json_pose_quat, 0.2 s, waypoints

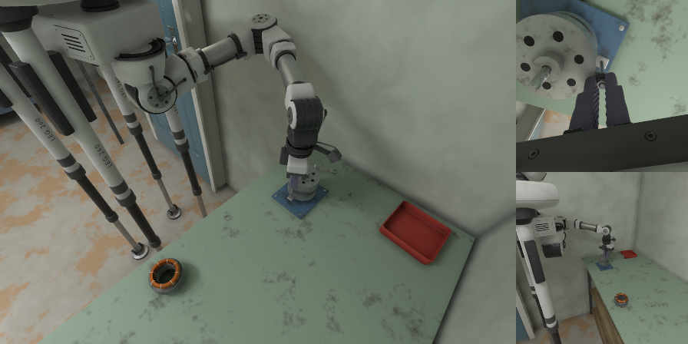R 656 30 109, 1 0 -100, 28 -96 1, 9. Base. Camera 751 -406 624, -29 61 -74, 90 44 1
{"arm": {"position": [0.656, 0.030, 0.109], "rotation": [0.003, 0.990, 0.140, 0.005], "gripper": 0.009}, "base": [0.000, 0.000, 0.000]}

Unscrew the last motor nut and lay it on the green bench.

{"arm": {"position": [0.655, 0.030, 0.110], "rotation": [0.001, 0.920, 0.392, 0.005], "gripper": 0.006}}
